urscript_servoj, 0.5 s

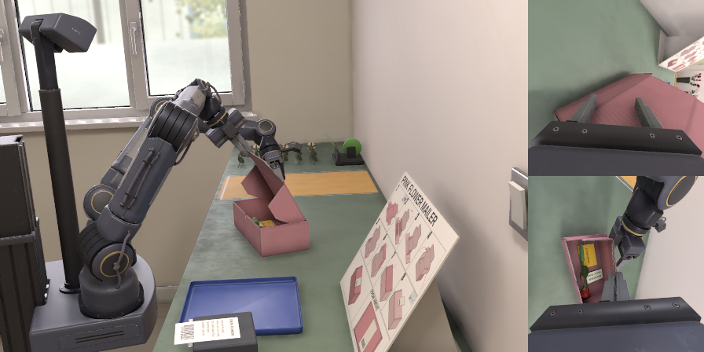R joints -18 34 52 81 -69 82 -21, 481 56 244, 62 3 -79, 79 3 62, 2. L joints 4 41 16 69 15 67 -12, 581 54 106, 3 -70 -71, -26 -69 67, 70. Torso joints 400. Base. Camera 92 -1599 602, 24 94 -25, 96 -27 -5
servoj([-0.3096, 0.5922, 0.9068, 1.4196, -1.2013, 1.4329, -0.3671]) # right
rq_move(251) # right
servoj([0.0661, 0.7184, 0.2841, 1.1965, 0.2585, 1.1610, -0.2093]) # left
rq_move(93) # left
set_torso([0.400])
set_base([0.000, 0.000, 0.0000])

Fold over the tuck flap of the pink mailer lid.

servoj([-0.3615, 0.4831, 0.8029, 1.8160, -1.6009, 1.2444, 0.0753]) # right
rq_move(248) # right
servoj([0.0672, 0.7192, 0.2829, 1.1963, 0.2636, 1.1607, -0.2008]) # left
set_base([0.000, 0.000, 0.0002])
